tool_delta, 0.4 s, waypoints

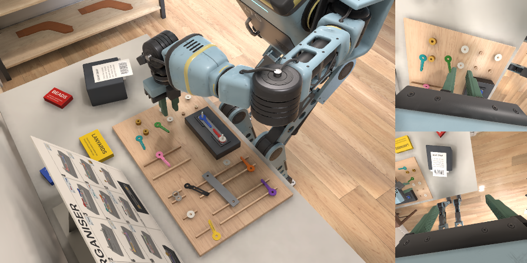R -234 521 1019, 0 100 0, -55 0 84, 110. L -100 793 726, 0 100 0, 83 0 56, 23. Base. Camera 860, -2 78 63, 100 3 0

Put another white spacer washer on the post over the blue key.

L503498536500501501500 B500500500
